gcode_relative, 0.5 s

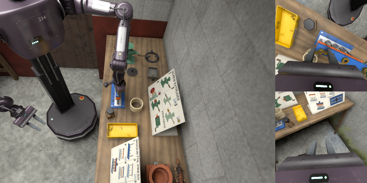R 355 -266 216, 66 26 -71, 38 -93 0, 31. L 472 218 183, 0 0 -100, -91 40 0, 43. Base. Camera 906 -224 1162, -30 47 -83, 73 67 12

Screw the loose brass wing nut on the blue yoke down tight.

T2 G91 G1 X0.1 Y0.0 Z0.0 A0.0 B0.4 C-7.1 S57.8
